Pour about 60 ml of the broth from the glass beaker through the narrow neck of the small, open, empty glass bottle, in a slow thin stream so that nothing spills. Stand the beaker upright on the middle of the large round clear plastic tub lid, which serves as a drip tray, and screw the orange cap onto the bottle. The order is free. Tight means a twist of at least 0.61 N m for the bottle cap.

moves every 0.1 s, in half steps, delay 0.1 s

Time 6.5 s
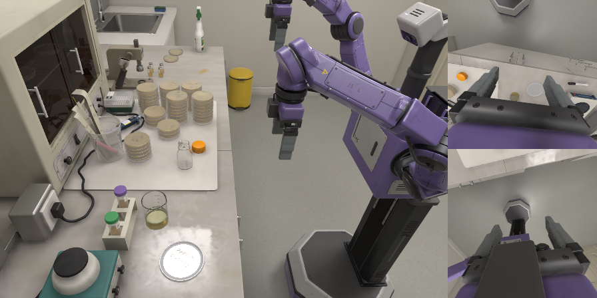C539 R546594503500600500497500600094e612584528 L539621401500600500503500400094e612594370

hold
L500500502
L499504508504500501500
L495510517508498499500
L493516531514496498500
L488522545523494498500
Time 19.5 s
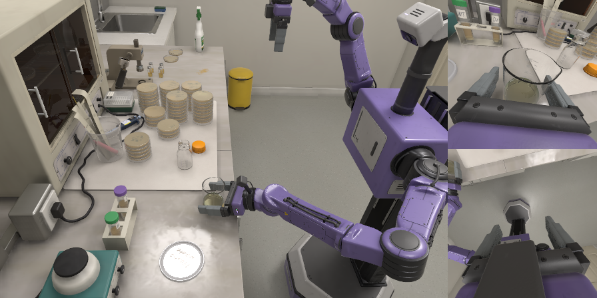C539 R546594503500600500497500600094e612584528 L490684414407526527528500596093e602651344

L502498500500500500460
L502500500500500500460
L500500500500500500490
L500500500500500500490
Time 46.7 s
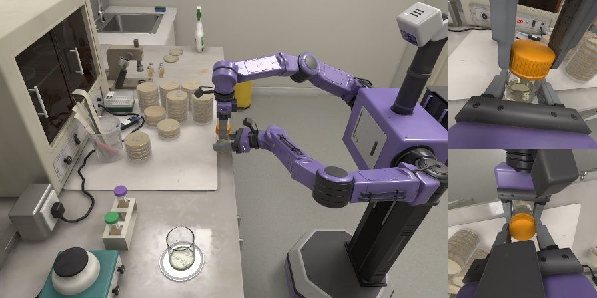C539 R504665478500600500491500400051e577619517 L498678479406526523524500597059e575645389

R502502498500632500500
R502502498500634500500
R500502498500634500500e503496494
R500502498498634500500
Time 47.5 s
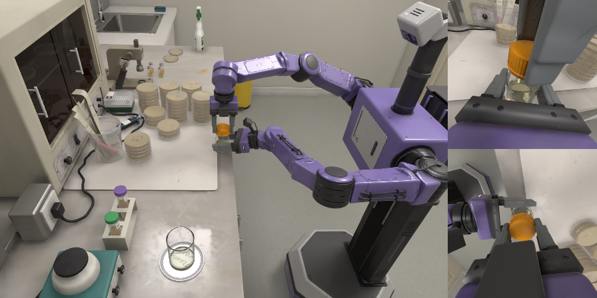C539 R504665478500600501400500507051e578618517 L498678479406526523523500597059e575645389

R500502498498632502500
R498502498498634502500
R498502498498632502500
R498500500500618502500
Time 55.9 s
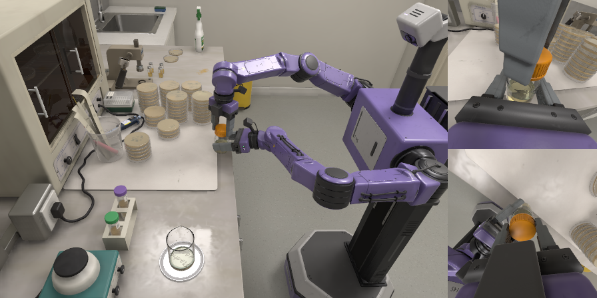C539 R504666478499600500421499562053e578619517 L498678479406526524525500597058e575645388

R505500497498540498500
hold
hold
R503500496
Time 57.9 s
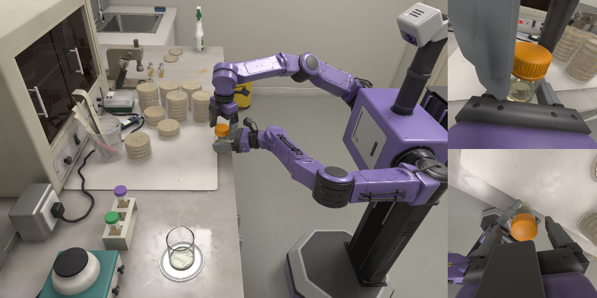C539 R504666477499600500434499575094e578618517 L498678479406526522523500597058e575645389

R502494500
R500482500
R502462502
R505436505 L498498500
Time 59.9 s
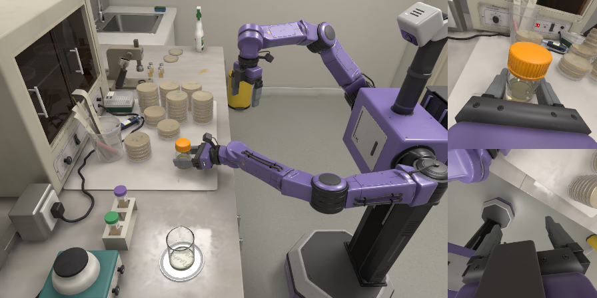C539 R524641493500600500435500576094e594598538 L464683462406526523523500597058e574653391

R500500500
hold
L500502500500500500536
hold
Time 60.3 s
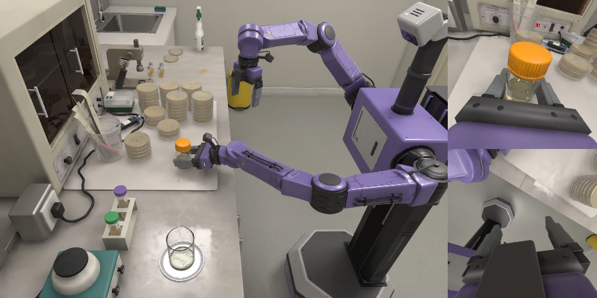C539 R524641493500600500435500576094e594598538 L464683462406526523523500597058e574653391

hold
hold
L504498499
L513496496
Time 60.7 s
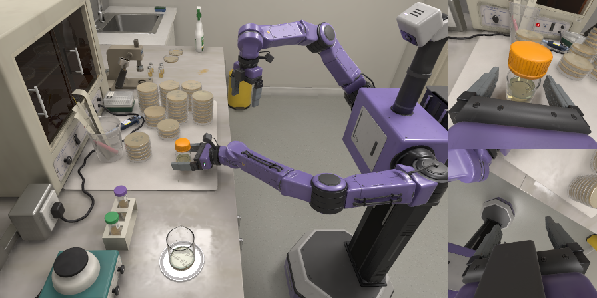C539 R524641493500600500435500576094e594598538 L464683462406526523523500597094e574654391

L530492493
L553488487
L574480480
L593474477
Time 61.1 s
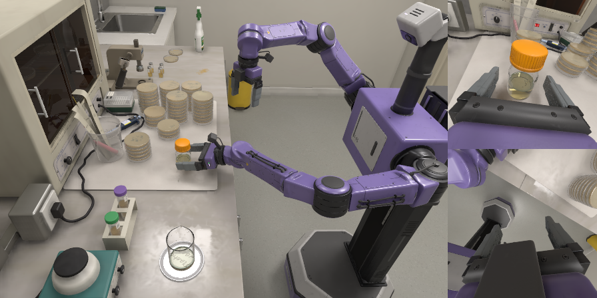C539 R523641493500600500435500576094e594598538 L469682460406526523523500597094e575652387

L597464476
L591460479e526474431
L574458482
L551464488
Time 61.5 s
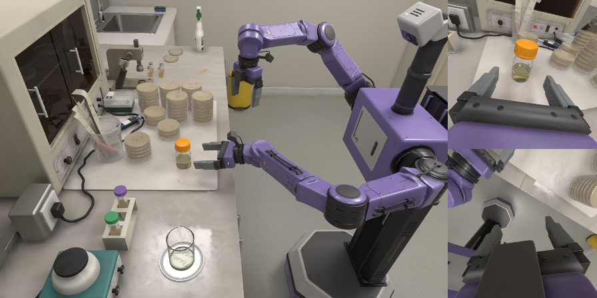C539 R524641493500600500435500576094e594598538 L485676456406526523523500597094e579647374

L530472493
hold
hold
hold
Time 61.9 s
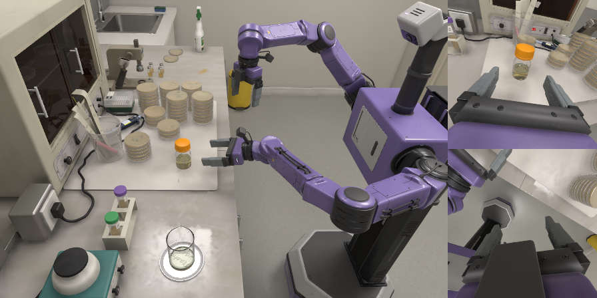C539 R524641493500600500435500576094e594598538 L490672455406526523523500597094e581644370

hold
L502500500
hold
hold
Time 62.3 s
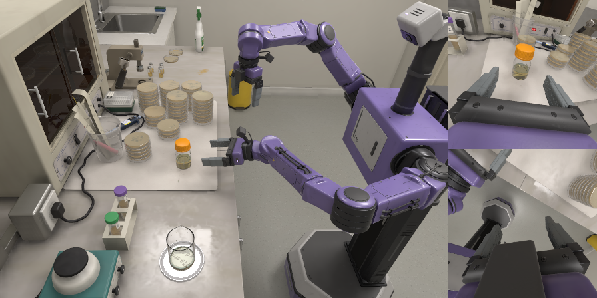C539 R524641493500600500435500576094e594598538 L490672455406526523523500597094e581644370

hold
hold
hold
hold
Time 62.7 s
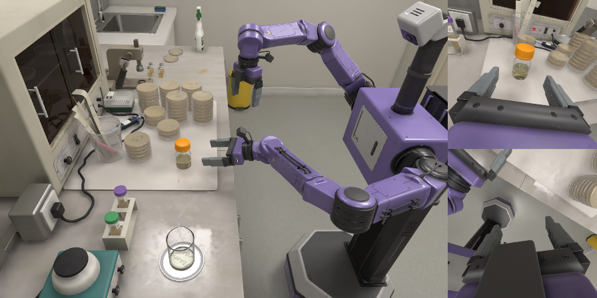C539 R524641493500600500435500576094e594598538 L491672455406526523523500597094e581644370

hold
hold
hold
hold
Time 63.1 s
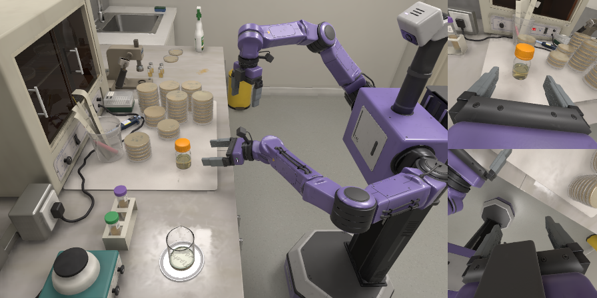C539 R524641493500600500435500576094e594598538 L491672455406526523523500597094e581644370

done
